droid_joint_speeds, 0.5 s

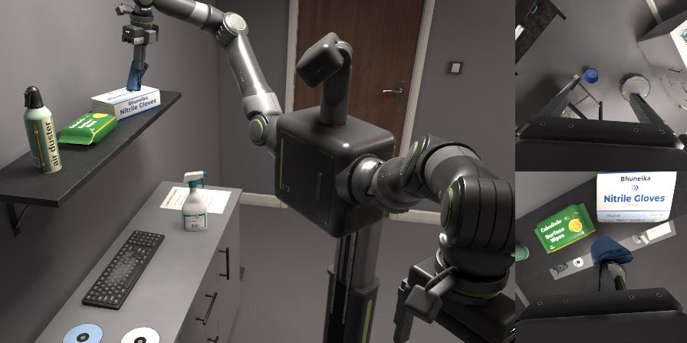R joints 11 136 75 128 -104 53, 356 -551 1568, 11 -10 -99, -88 -46 -5, 3. L joints -51 146 24 -17 103 139, 471 641 1479, 0 0 -100, 0 -100 0, 110. Torso joints 905. Camera 872 831 1920, -51 -73 -45, -82 57 2

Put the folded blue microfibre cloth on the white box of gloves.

[-0.79, 0.15, -1.20, 0.35, 0.17, -0.79, 1.00, 0.01, 0.00, 0.00, 0.00, 0.00, 0.00, 0.00, 0.000]
